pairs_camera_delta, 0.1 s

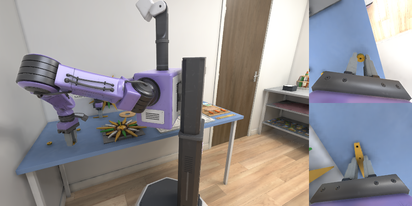R -438 105 1196, 1 94 35, 24 34 -91, 21. L -427 202 757, 2 96 29, -15 29 -94, 23. Base. Camera 455, -2 -96 -29

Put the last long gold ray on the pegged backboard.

R: position x=+0 y=-20 z=-7 grip=-21 | L: position x=+0 y=+0 z=+0 grip=-22 | base forward=+0 left=+0 turn_left=+0.0
